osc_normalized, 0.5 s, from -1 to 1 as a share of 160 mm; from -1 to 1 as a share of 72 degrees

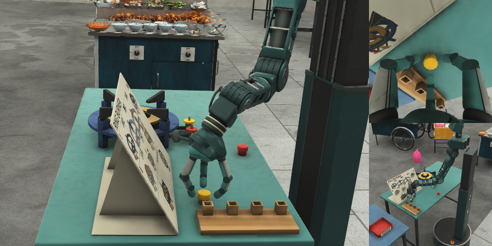R 438 299 40, 0 0 -100, -97 -24 0, 54, tips 0 -35 152, 30 17 152, -31 18 152. Base. Camera 848 1333 614, -30 -89 -34, -95 30 5

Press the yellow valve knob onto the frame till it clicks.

[0.001, 0.002, -0.053, 0.000, 0.000, 0.000, 0.81, 0.000, 0.116, -0.012, -0.109, -0.062, -0.018, 0.109, -0.062, -0.018, 0.000, 0.000, 0.000]
